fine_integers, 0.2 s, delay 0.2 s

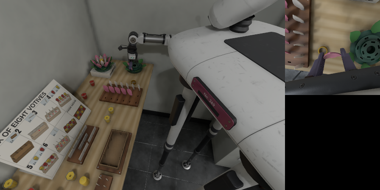R 726 239 136, 3 17 -98, 99 -16 0, 40. Base. Camera -153 407 768, 65 -20 -74, -30 -95 0
72558,23852,13599,-23003,-19633,-2025,4045,0,0,0

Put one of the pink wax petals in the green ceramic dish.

83645,23177,10356,-21307,-21333,-2126,3804,-16,-6,1
